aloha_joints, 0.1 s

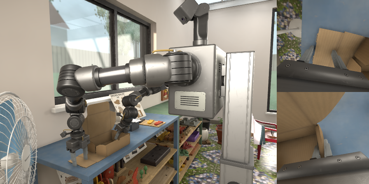R joints 75 11 -106 87 -60 -44 -19, 594 -78 26, 53 -1 -84, -1 -100 0, 9. L joints 86 27 -121 78 -54 5 -37, 568 260 15, 0 -7 -100, 0 -100 7, 60. Torso joints 777. Base. Camera -152 871 447, 52 -85 -10, -86 -52 -1
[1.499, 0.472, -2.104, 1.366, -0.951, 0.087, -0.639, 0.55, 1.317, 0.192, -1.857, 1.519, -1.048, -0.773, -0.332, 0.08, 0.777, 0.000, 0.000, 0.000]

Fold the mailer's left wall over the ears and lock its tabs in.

[1.495, 0.452, -2.098, 1.358, -0.954, 0.087, -0.627, 0.54, 1.289, 0.191, -1.903, 1.522, -0.965, -0.870, -0.356, 0.00, 0.776, 0.000, 0.000, 0.000]
